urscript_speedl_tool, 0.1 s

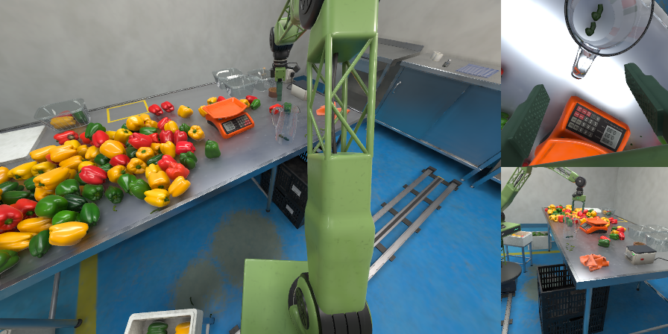R 152 393 885, 8 100 -5, -8 -4 -100, 86. Base. Camera 1449, 0 73 68, 100 0 0

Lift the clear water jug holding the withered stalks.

speedl(in_tool([-0.054, -0.038, 0.011, -0.02, 0.10, 0.66]), a=5)
rq_move(52)
set_base([0.000, 0.000, 0.00])
